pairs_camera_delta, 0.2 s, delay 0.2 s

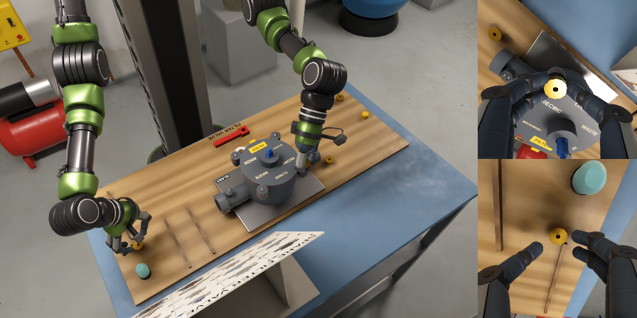R -267 204 922, 4 61 79, -66 62 -44, 35, tips 0 -26 145, 12 25 147, -12 26 147. L 169 8 926, 6 61 79, -42 73 -53, 19, tips 0 18 145, 12 -18 146, -12 -18 146. Base. Camera 903, -5 -61 -79

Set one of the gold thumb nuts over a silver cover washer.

R: position x=+0 y=+0 z=+0 grip=+1 thumb thumb_x=+0 thumb_y=+0 thumb_z=+0 index index_x=+0 index_y=+0 index_z=+0 middle middle_x=+0 middle_y=+0 middle_z=+0 | L: position x=-1 y=+0 z=+1 rotation rx=+0.6 ry=+10.7 rz=+14.8 grip=-15 thumb thumb_x=+0 thumb_y=-5 thumb_z=-2 index index_x=+0 index_y=+3 index_z=-1 middle middle_x=+0 middle_y=+4 middle_z=-1 | base forward=+0 left=+0 turn_left=+0.0
